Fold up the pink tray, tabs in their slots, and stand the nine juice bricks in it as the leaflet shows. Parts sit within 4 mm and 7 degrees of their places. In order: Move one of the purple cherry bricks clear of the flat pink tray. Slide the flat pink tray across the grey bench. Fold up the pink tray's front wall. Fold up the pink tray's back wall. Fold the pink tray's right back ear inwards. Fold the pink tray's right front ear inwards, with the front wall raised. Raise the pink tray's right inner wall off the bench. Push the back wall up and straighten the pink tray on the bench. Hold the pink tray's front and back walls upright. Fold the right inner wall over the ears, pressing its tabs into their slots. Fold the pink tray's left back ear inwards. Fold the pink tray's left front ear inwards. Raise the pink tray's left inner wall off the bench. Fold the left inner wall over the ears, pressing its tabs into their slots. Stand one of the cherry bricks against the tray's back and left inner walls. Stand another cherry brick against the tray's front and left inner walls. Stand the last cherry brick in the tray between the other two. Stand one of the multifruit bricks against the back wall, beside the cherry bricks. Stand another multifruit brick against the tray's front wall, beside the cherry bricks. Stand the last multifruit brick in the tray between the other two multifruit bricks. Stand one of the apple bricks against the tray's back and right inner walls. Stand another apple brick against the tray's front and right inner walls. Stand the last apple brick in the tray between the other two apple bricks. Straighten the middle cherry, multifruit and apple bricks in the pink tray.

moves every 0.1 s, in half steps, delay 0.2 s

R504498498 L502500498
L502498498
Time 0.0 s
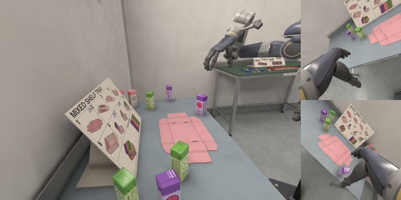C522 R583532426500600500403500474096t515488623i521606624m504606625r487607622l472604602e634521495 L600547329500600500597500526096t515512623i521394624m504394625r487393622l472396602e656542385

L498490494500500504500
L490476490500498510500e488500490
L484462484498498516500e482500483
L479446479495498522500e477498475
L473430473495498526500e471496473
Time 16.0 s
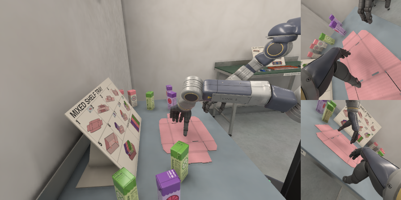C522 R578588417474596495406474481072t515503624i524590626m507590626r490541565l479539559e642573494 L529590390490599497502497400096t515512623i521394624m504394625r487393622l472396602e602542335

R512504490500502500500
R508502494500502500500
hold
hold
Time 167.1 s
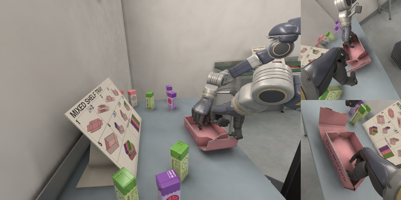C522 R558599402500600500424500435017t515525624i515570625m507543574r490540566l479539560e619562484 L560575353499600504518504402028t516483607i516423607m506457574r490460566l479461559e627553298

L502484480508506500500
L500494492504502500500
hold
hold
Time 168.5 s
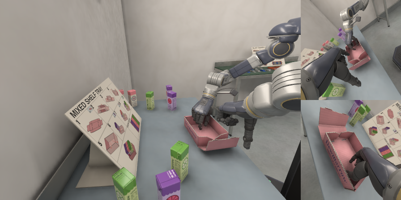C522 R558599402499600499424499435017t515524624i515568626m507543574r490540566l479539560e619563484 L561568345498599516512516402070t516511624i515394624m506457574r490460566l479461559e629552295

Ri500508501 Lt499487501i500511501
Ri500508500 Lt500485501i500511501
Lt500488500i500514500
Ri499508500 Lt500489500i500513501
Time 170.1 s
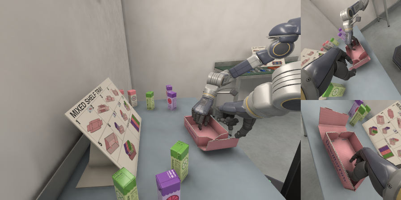C522 R558599402500600500424499435018t515524624i515571625m507543574r490540566l479539560e619562484 L561568345498599516512516402008t516470623i516438624m506457573r490460565l479461559e629552295

L502528492508500502500
L502554484514500502500t500503500
L500574484514500502500
Rt501495501 L500584488512500502500e526538512
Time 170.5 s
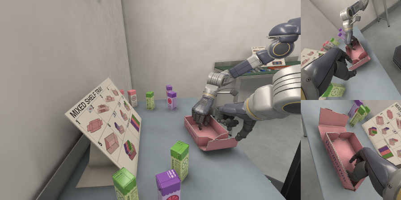C522 R558599402499600499424498435018t515523624i515569626m507543574r490540566l479539560e619563485 L561571345498598518512518402016t515475625i515431626m507457574r490460566l478461560e630554295

Ri500506500 L500586494e522532512
L500578500502500500500e514526514
L500560510
Rt501495502 L496538516
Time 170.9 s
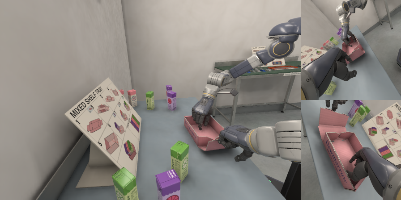C522 R558599402499600499424498435018t515523624i515570626m507543574r490540566l479539560e619563485 L561588342496596527512527404018t515476624i515431626m506457574r490460566l478461560e636562298

L496518526
Ri499504501 L495504534
L495496536
L495494536502500500500
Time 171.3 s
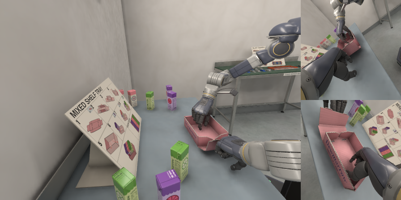C522 R558599402500600499424499435018t515524624i515571625m507543574r490540566l479539560e619562484 L561598344497596527511527405018t515476624i515431626m506457574r490460566l478461560e636566301

L495492536506500500500
L495488536508500500500i499496500
Ri500503500 L495486534508500502500
L496486532510500502500i499496500
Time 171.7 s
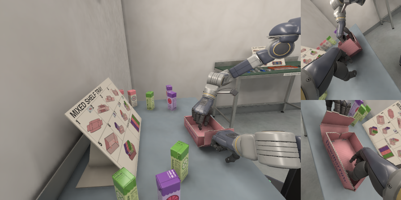C522 R558599402500600500424500435018t515524625i515571626m507543574r490540566l479539560e619562484 L560597353497596529511529405016t515476624i516433625m506457574r490460566l478461560e635567303

Rt501494501 L496480526508498500500e496498502
L498472520506498500500
L500462514502500500500i499497500
L498458514498500500500
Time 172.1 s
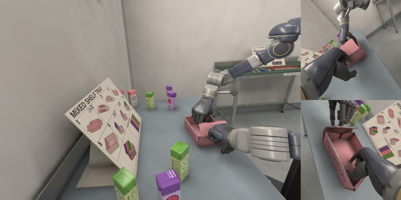C522 R558599402500600500424500435018t515525625i515571625m507543574r490540566l479539560e619562484 L559593360496593535512536407017t515476624i515431625m507457574r490460566l478461560e634568305

Ri499502501 L496460522494500500500
L496470532492500500500i500497500
L495488540490500498500
Ri500502501 L495506542488500498500
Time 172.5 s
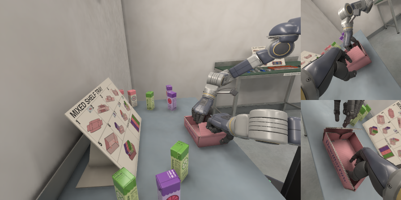C522 R558599402500600500424500435018t515524624i515571625m507543574r490540566l479539560e619562484 L559585362495593535512536407018t515476624i515430625m507457574r490460566l478461560e632565304

L495518534488500500500i500498501
L496524522490500500500i500499501e488492504
L498526512486500498500
Rt501494500i500502500 L500528508482500498500
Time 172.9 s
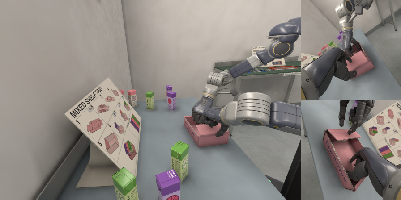C522 R558599402500600499424499435018t515524625i515570626m507543574r490540566l479539560e619562484 L558584371496596526512527404019t515476624i515428625m507457574r490460566l478461560e627563307

L500528506474500498500i500501500
L498528506464500495500
L498526506452500493500i500502500
L500522506446500493500
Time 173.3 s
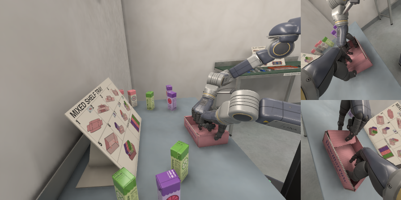C522 R558599402499600499424499435019t515523624i515570625m507543574r490540566l479539560e619562484 L558590372498599513512513402019t515476624i515428626m507457574r490460566l478461560e624560307

Rt501496502 L500518506450500495500i500502500
L498516506460500495500e460460529
L498508502478500498500
L500504498492500500500
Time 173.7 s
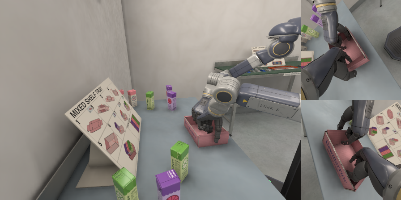C522 R558599402499600499424499435019t515523624i515570625m507543574r490540566l479539560e619563484 L558595372503597475512475404018t515476624i515429626m507457574r490460566l478461560e614551312

Rt501495501 Li500502499
Ri499500500
Lt500496500
Rt501495501 L500504494504500500500t500495500i500499500
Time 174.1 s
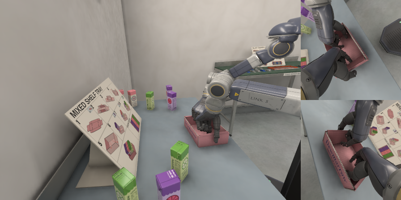C522 R558599402500600499424499435018t515525624i515571625m507543574r490540566l479539560e619562484 L558595373504594465512465407018t515476624i515430625m507457574r490460566l478461560e611548314

L500504492508500500500
L500502492510500500500t500496500i500499500
L500504492510500500500t500496500i500499500
Ri500499500 L500504492510500500500
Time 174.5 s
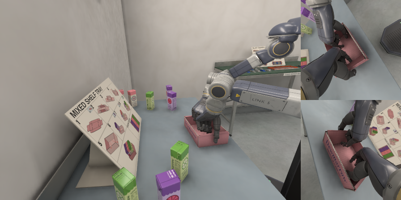C522 R558599402500600499424499435018t515524624i515571625m507543574r490540566l479539560e619562484 L557595372503595468512468406015t515472624i515428625m507457574r490460566l478461560e612549313

L500502492510500500500t500497500i500499500
L500502494t500497500
L500502496t500497500i500499500
Ri500499501 L500500496t500497500
